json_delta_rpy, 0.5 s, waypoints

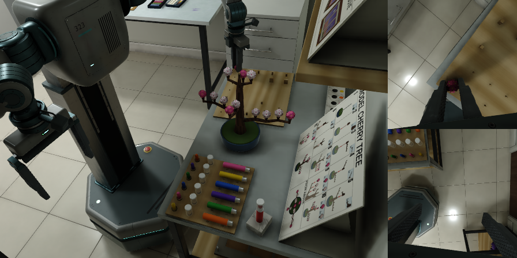R 382 -398 288, 0 0 -100, 0 -100 0, 128. L 362 481 30, 0 0 -100, 87 -50 0, 24. Camera 950 -577 868, -46 54 -71, 82 55 -11

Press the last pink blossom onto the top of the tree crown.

{"right": {"position": {"x": 0.3, "y": 0.0, "z": -0.1}}, "left": {"position": {"x": 4.6, "y": -6.4, "z": 26.2}, "grip": 0.00}}
